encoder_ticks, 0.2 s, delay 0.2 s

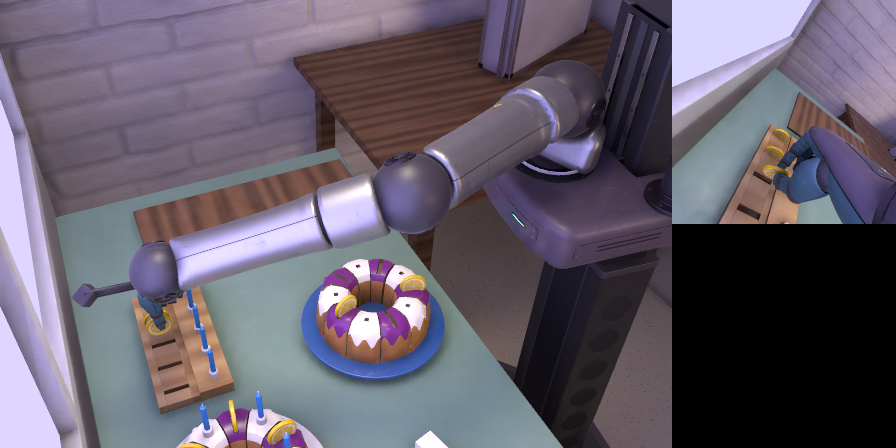R joints -27 88 -60 45 27 64 89, 717 -27 81, 0 0 -100, 6 -100 0, 0, tips 15 37 124, 16 55 126, 7 44 71, -10 40 64, -21 39 57. Torso joints 818. Base. Camera 658 795 945, -21 -73 -65, -96 29 0
1737,3050,1364,2565,2357,2779,3055,0,15,37,124,16,55,126,7,44,71,-10,40,64,-21,39,57,818,0,0,2048

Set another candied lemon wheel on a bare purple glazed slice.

1668,2962,1342,2706,2356,2856,3123,0,15,39,124,16,53,125,7,44,71,-10,40,63,-21,39,57,818,0,0,2048
